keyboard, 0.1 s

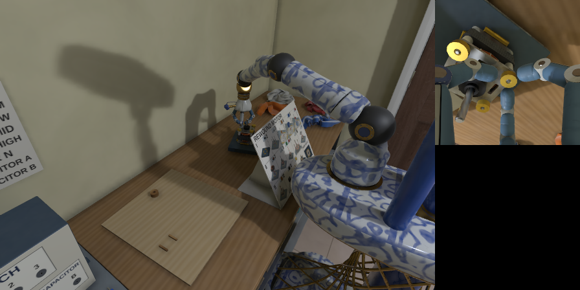R 128 583 1134, 0 100 1, 19 -1 98, 26, tips 0 -21 133, 19 10 133, -18 11 133. Base. Camera 681, 0 53 85, 100 0 0

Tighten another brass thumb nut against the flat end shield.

> x7 thumb 0 2 0 index -2 -1 0 middle 3 -2 0
